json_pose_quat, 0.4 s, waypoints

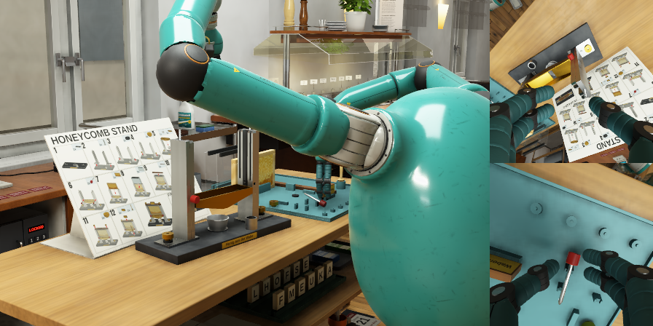R 480 -189 54, -1 -1 -100, -61 79 -1, 26, tips 0 -22 146, 12 21 146, -12 21 147. L 376 324 365, 26 -10 -96, 44 90 3, 38, tips 0 28 146, 12 -27 146, -12 -27 147. Base. Camera -729 1108 480, 76 -63 -19, -64 -77 0
{"right": {"position": [0.480, -0.189, 0.054], "rotation": [0.006, 0.324, -0.946, 0.006], "gripper": 0.026, "thumb": [0.000, -0.022, 0.146], "index": [0.012, 0.021, 0.146], "middle": [-0.012, 0.021, 0.147]}, "left": {"position": [0.376, 0.324, 0.365], "rotation": [0.137, 0.226, 0.964, -0.018], "gripper": 0.038, "thumb": [0.000, 0.028, 0.146], "index": [0.012, -0.027, 0.146], "middle": [-0.012, -0.027, 0.147]}, "base": [0.000, 0.000, 0.000]}

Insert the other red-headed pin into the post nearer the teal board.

{"right": {"position": [0.479, -0.188, 0.026], "rotation": [0.002, 0.325, -0.946, 0.004], "index": [0.012, 0.020, 0.146], "middle": [-0.012, 0.022, 0.147]}}
